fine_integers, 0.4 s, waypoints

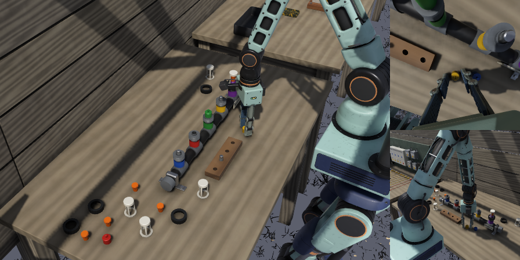R 379 -4 27, 0 0 -100, 70 -71 0, 37. Base. Camera -97 1059 1004, 41 -64 -65, -85 -53 -1
37941,-407,2715,29031,11955,-2,3744,0,0,0

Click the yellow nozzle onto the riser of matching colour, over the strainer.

37897,-430,2720,29046,11961,104,0,-23,-10,0
